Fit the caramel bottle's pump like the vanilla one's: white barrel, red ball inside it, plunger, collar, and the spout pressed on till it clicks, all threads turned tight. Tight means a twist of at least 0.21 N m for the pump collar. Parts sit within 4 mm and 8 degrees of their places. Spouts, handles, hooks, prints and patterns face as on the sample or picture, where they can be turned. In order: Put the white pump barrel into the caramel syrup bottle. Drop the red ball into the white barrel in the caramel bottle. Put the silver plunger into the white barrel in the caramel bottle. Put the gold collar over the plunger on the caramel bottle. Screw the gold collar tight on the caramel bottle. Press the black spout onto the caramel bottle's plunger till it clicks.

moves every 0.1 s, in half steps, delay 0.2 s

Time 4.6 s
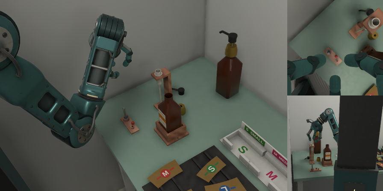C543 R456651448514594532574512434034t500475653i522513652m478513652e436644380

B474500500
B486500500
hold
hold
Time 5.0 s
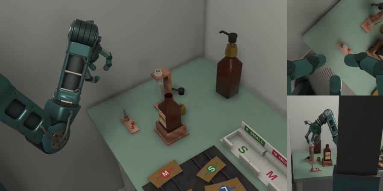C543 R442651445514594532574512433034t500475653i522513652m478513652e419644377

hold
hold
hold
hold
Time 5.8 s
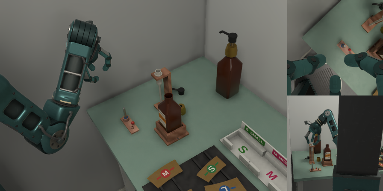C543 R443651446513594532574512433034t500475653i522513652m478513652e419644377

E499500
E484498
E455495
E421491
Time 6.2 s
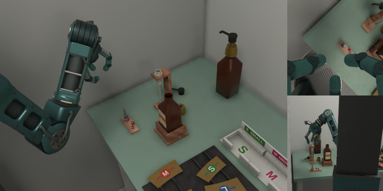C543 R443651446513594532574512433034t500475653i522513652m478513652e419644377

E395488
E386487
E398488
E429492
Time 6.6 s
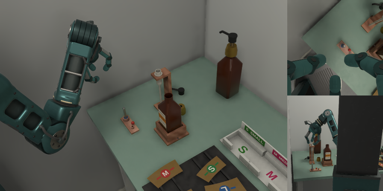C543 R443652446513594532574512433034t500475653i522513652m478513652e419644377

hold
hold
hold
hold
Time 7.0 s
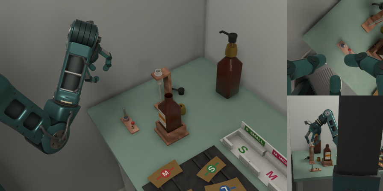C543 R443652446513594532574512433034t500475653i522513652m478513652e419644377

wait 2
R510496503499504502500
R521492509500508503500
R537492515501516506500
R550494521499524507500
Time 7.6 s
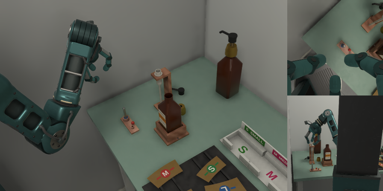C543 R444651446513594531572512432034t500475653i522513652m478513652e421644378

R556494523500530510500
R555496524500534510500
R552498522501536508500
R550500521502536507500
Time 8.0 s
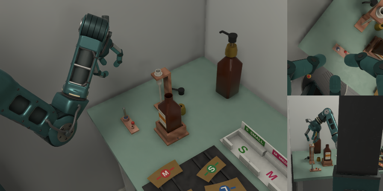C543 R454650450513595529558516420034t500475653i522513652m478513652e426641382

R547500518501536508500
R544500518501536508500
R544502518501534508500
R546504520498534509500
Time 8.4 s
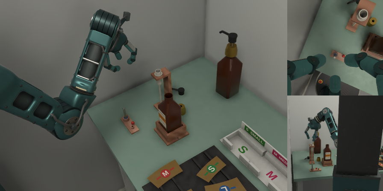C543 R463650454513596526538519409034t500475653i522513652m478513652e429640385

R546504520497536510500
R543506520495534509500
R544508518494534511500
R546510520491534511500
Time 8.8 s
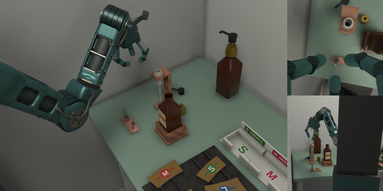C543 R473650458512597521512520403034t500475653i522513652m478513652e433637389

R548512521488532511500
R545516521487530513500
R542524519486526511500
R534528515487522510500
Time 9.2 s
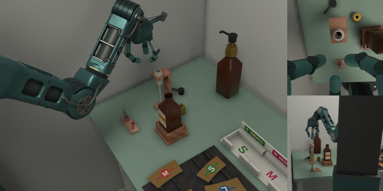C543 R484653462507599511484512402034t500475653i522513652m478513652e440630397

R521526509489516507500
R510520503493510505500
hold
hold
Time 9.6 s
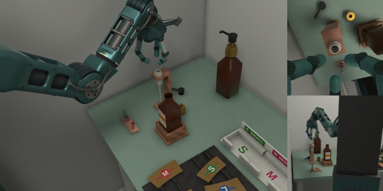C543 R490659465500600501469501405034t500475653i522513652m478513652e443624401

hold
R500508500
R503520503
R505534504
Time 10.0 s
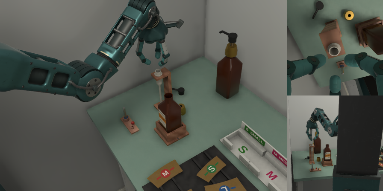C543 R490659465500600501468501405034t500475653i522513652m478513652e443625401

R507542504
R506542502
R503536500
R500526500
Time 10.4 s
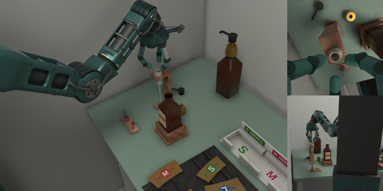C543 R491667465500600500469500405034t500475653i522513652m478513652e443625400

R500520500
R500510500
R500504500
hold
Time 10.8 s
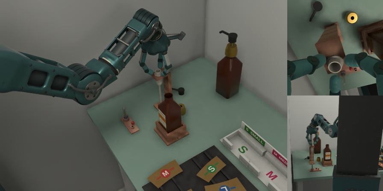C543 R491672465500600500468500405034t500475653i522513652m478513652e442626400

hold
Rt500503500i498499500m502499500
Rt500505500i496498500m504498500
Rt500506500
Rt500505500i496498500m504498500
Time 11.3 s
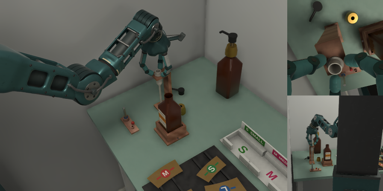C543 R491672465500600501468501405031t500477653i521512652m479512652e442626400

Rt500505500i496498500m504498500
Rt500505500i496498500m504498500
Rt500505500i496498500m504498500
Rt500500499i498499500m499500500
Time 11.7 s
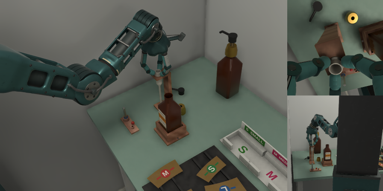C543 R491672465500600501468501405020t500483653i516509652m483510652e442626400

Rt500507496i493496496m508496496
Rt500513493i485492491m515491491
R500498500i486492492
R500490500t500511495
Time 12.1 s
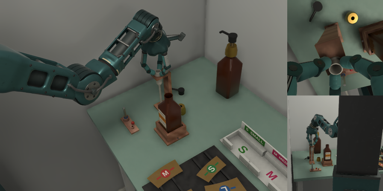C543 R491672465500600501468501405016t500485652i514508652m485509652e442626400

R500474500
R500450500
R500428500
R500410500
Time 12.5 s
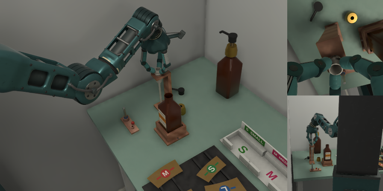C543 R491669465500600501468501405016t500485652i514508652m485509652e443626400

R500402500
R500396500
R500396497499502502500
R502400488t500512494i486492492
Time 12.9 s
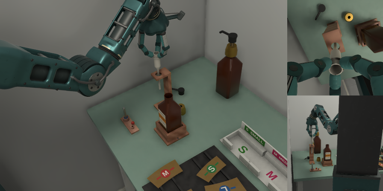C543 R491650465500600501468501405016t500485652i514508652m485509652e445622403

R506408474499504502500i485492491m516491491
R513432446499508502500t500513494i484491491
R519454417498514499500t500515492i482490489m518489489
R521474401500516500500i481489488m519489488
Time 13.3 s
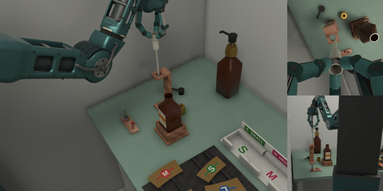C543 R492630462500600501466501406016t500486652i514508652m485509652e450614407

R523484400499518502500t500515492
R522494407499516502500
R518504421499512502500
R512512448t500513494i484491491m516490491
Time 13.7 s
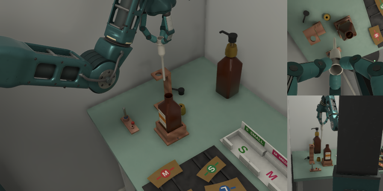C543 R496624442500600501455501411015t500486652i514508652m485509652e455617400

R506516474497504500500t500510495i487493493m514492493
R502510491
R500504497
hold
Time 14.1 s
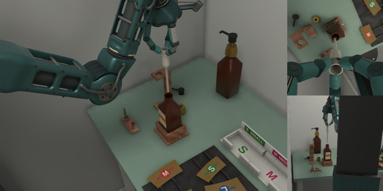C543 R498627432500600500451500413016t500486652i514508652m485509652e456620393

hold
R500508500
R502516501
R502528501
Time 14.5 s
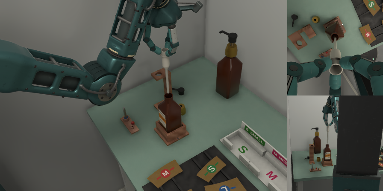C543 R498627432500600500451500413016t500486652i514508652m485509652e456621393

R502536501
R500554500
R500570500
R500582500
